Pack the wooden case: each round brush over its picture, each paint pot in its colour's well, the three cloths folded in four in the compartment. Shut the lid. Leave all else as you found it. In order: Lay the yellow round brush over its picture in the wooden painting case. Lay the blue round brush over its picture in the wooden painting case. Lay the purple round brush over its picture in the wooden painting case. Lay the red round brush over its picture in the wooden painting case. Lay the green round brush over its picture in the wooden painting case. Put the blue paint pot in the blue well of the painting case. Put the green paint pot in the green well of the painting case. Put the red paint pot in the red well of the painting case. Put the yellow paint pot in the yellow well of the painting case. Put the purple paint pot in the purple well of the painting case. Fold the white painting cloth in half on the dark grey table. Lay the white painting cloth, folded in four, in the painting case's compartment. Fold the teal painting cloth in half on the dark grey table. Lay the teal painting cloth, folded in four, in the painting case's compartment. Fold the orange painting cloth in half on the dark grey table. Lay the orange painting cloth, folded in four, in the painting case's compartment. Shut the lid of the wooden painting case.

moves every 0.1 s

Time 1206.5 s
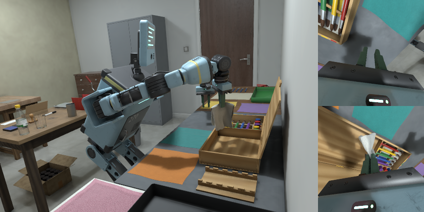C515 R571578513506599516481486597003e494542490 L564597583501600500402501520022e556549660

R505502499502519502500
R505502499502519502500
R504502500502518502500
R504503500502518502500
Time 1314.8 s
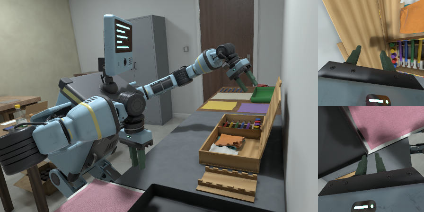C515 R474596415500600500425500566024e410554374 L603557504543581461458557571056e531545575

L517486491492487496500
L518488491492487496500
L518489490492487497500
L519491491492488497500
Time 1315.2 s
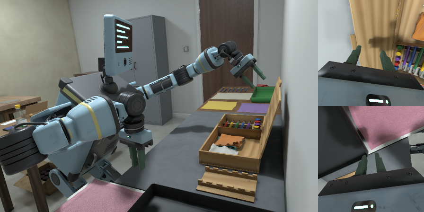C515 R474596415500600500425500566024e410554374 L611551500554574461448566554056e530544569

L519493491491488496500
L518494491492488496500
L515495493493489497500
L512495494495491497500
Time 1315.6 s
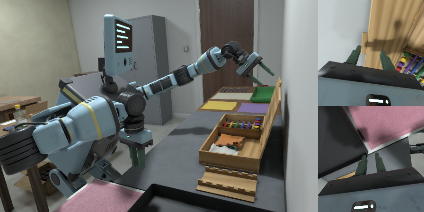C515 R474596415500600500425500566024e410554374 L618548496564567463443574536056e530543563

L508497496497494498500
L505498498498497499500
hold
hold
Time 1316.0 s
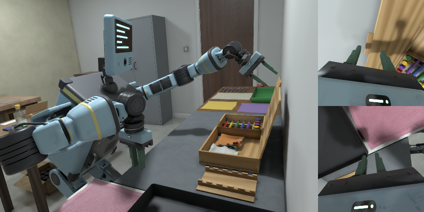C515 R474596415500600500425500566024e410554374 L621547495568565465442576530056e530543560

hold
L501501499
L503503498
L506505497
L508507497
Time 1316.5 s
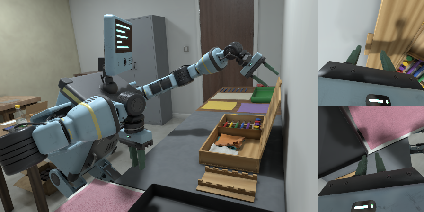C515 R474596415500600500425500566024e410554374 L622548494568565465442576530056e530543558

L508508495499500499500
L508507495
L507506497
L505504498
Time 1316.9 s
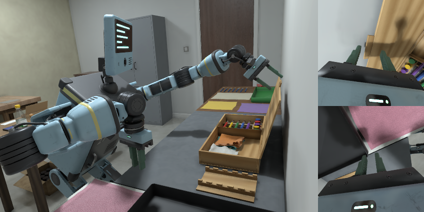C515 R474596415500600500425500566024e410554374 L625551492568564464443577529056e530545554

L503502499
hold
hold
hold
